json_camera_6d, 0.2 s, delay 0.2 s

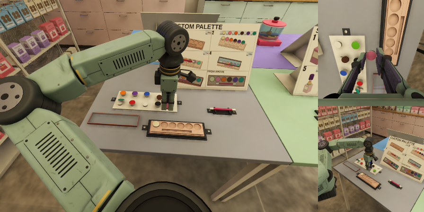R 33 -12 551, 0 67 74, -8 74 -67, 26. Camera 473, 0 -69 -73
{"arm": {"position": [0.033, -0.012, 0.551], "rotation": [0.997, 0.056, -0.052, -0.076, 0.736, -0.672], "gripper": 0.026}}

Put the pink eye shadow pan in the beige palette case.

{"arm": {"position": [0.021, 0.045, 0.528], "rotation": [0.997, 0.054, -0.053, -0.076, 0.727, -0.683], "gripper": 0.024}}
